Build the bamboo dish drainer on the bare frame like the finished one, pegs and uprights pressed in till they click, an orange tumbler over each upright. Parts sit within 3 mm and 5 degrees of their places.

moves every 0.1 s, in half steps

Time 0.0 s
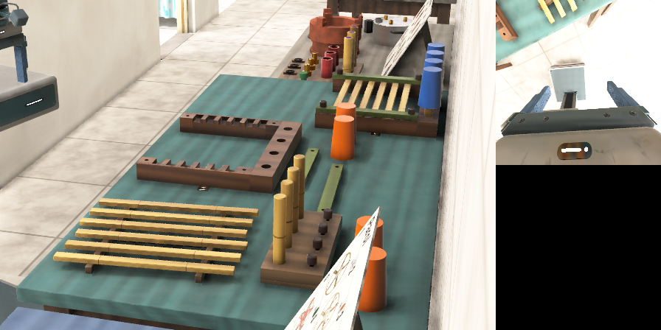C524 R375631635499600501446500416110e336523695

R500502500
B504500501
B513500503
B526500506
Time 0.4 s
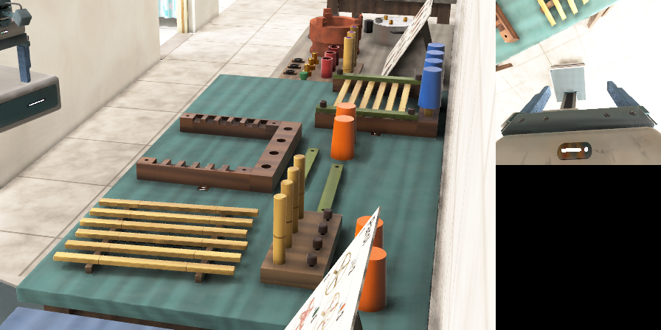C524 R378631634500600500446500416110e338523694

B539500510
B550501512
B557501514
B561501514
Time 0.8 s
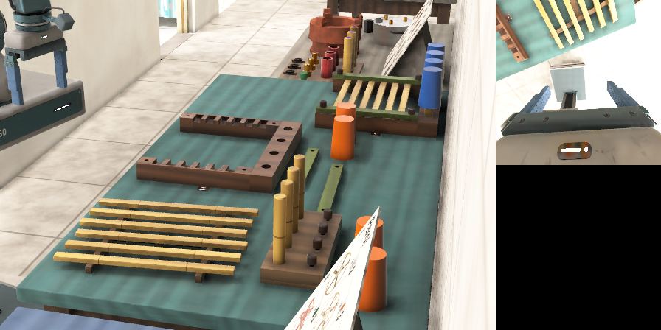C524 R397631626500600501449500414110e356523685

B562501514
B561501515
B556501513
B549501511
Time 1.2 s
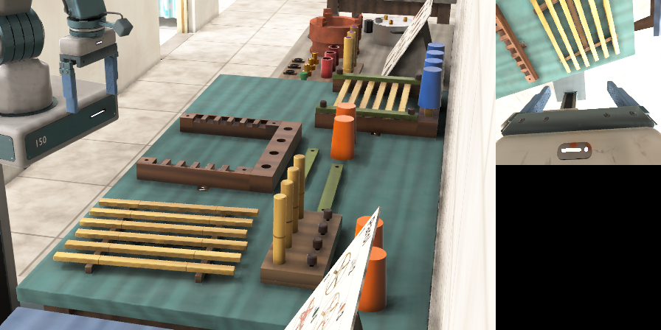C524 R427631615499600501453500412110e380523673

B539500508
B527500505
B514500503
hold
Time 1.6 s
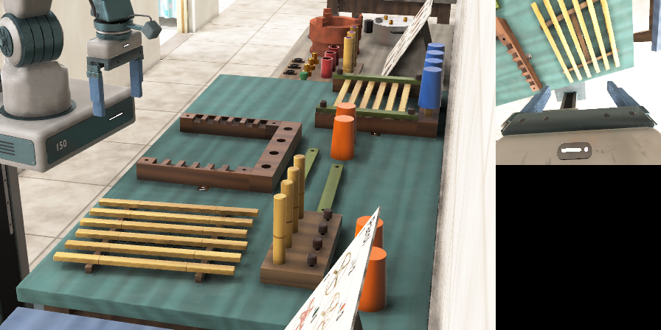C524 R437631611499600501454500411110e392523667

hold
hold
hold
hold
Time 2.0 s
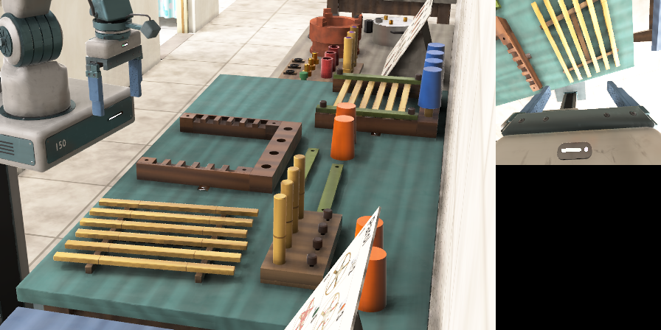C524 R436631611499600501454500411110e392523668

hold
R510534469500494500460
R520568441500488500460
R525582426500486500460
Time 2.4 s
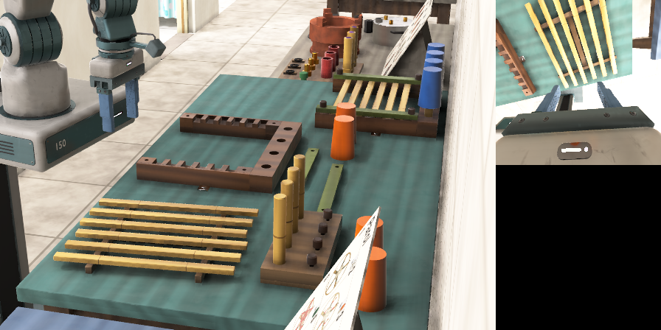C524 R439640603499600501460501409070e398525660

R523580429500486500464
R522578431498486500500
R525580430498486500500
R524580431498486500500
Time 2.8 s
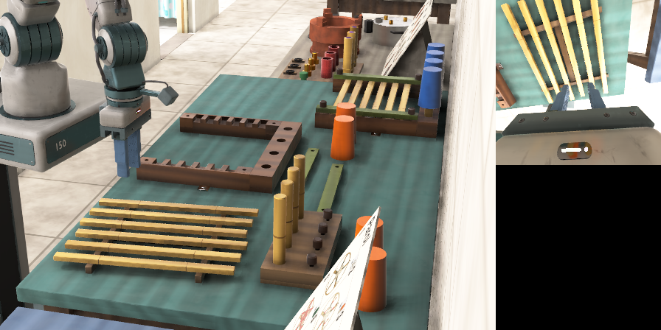C524 R444657588499600501469501405036e409534641

R522580433498486500500
R524582431498486500500
R524584433500488500500
R523586437500488500500
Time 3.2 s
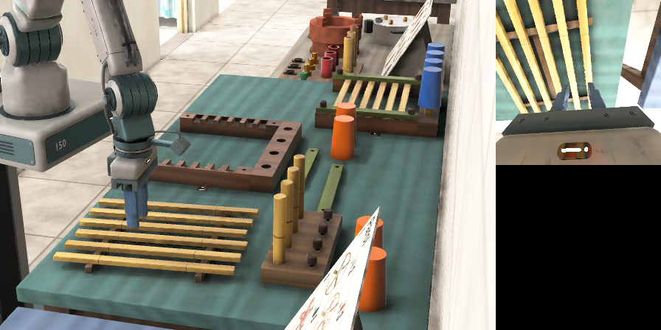C524 R448675573498600501479501402036e418549624

R517582446498490500500
R511562467498494500500
R504538489
R500516500
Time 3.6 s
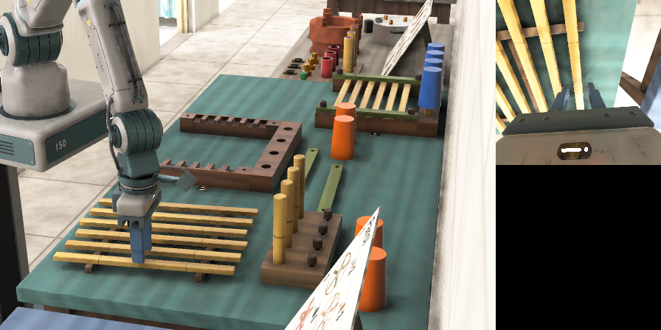C524 R450687567498600501483500402036e421560615

R500506502
hold
hold
hold
R502518500
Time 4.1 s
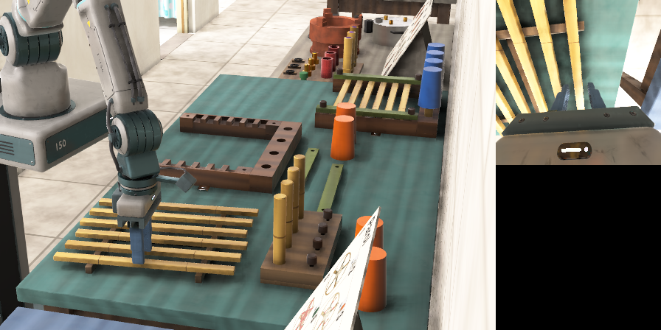C524 R450687567499600500483500402036e422560615

R504534501
R502530500
R500516500
R500506500
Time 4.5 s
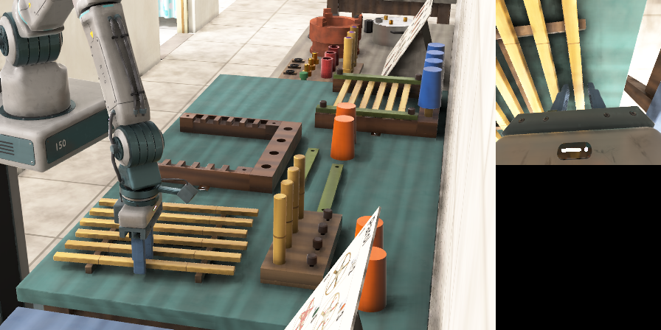C524 R450692567498600500483500402036e423564613

hold
R500504500500500498464
hold
hold
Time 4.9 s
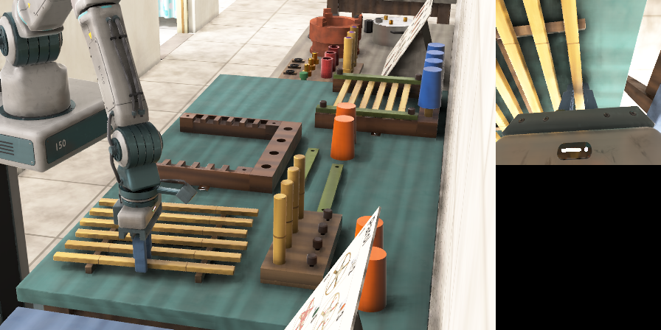C524 R450692567499600500483500402017e423564612

hold
hold
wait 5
R500460500
R503420507500498500500
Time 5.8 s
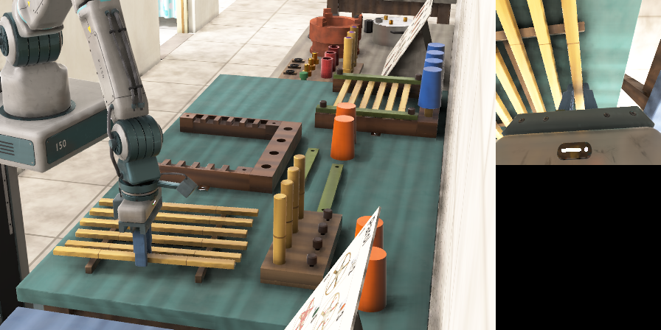C524 R450689567499600500483500402017e422562614

R512426541500486500500
R527460579500474502500
R534482595500470502500
R534488601500468500500
